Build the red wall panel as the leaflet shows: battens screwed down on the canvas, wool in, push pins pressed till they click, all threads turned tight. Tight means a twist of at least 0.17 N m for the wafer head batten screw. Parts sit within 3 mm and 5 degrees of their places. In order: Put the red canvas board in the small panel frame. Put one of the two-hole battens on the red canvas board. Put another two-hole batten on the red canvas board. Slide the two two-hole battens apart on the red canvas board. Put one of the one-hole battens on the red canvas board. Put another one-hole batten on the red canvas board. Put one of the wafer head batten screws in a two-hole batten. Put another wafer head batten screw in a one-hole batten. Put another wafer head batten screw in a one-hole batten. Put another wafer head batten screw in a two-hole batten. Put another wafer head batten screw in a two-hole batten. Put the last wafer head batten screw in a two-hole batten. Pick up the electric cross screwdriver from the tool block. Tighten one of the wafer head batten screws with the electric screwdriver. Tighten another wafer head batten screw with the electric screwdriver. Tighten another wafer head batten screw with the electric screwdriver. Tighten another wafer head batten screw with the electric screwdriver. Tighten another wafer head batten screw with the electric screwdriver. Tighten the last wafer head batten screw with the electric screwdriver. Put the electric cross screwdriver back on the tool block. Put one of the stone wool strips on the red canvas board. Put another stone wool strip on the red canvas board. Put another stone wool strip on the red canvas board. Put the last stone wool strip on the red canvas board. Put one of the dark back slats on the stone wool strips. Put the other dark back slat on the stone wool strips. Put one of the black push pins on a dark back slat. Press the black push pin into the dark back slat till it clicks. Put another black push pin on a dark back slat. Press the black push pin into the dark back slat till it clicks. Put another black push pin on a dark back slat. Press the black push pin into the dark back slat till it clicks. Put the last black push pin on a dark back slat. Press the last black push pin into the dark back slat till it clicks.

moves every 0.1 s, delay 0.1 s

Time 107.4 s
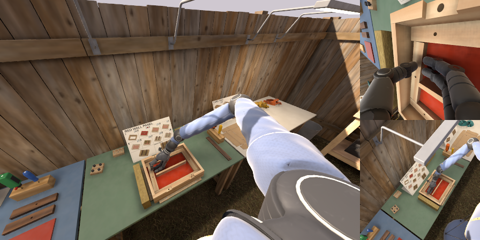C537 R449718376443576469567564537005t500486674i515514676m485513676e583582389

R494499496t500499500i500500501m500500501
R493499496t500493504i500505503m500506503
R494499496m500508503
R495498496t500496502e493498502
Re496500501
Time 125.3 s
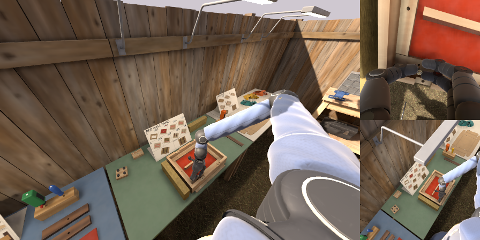C537 R532715361498600494565506576007t500484658i515513660m485513660e623570374

hold
hold
hold
hold
R500500499
R500502498
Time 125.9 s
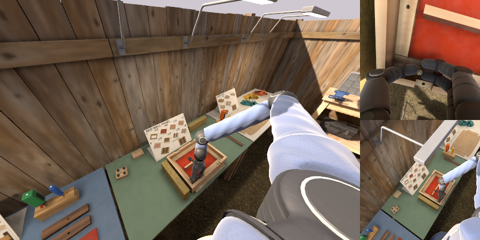C537 R532716361498600494565506576007t500484658i515513660m485513660e623571374

R500503498
R500504498
R500505498
R499505498
R499505499
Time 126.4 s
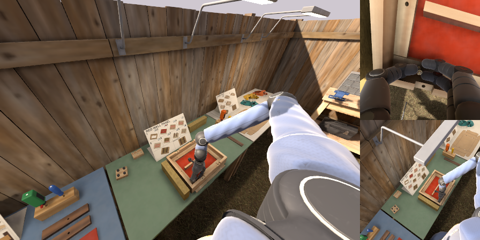C537 R532719361498600494565506576007t500484658i515513660m485513660e623572375

R500504499
R500501498
hold
hold
hold
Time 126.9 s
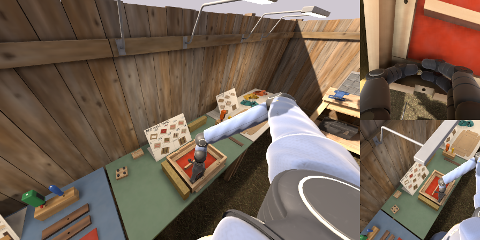C537 R532721361498600494565506576007t500484658i515513660m485513660e622573375

Rm500499500
Rm500499500
Rt500498500i500502500m500502500
Rt500497500i500503500m500503500
Rt500495500i500505500m500505500
Ri500505500m500505500
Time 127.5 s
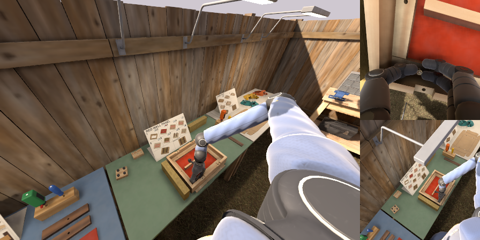C537 R532721361498600494565506576011t500482658i515515660m485516660e622573375

Ri500504500
hold
hold
hold
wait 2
R499491500
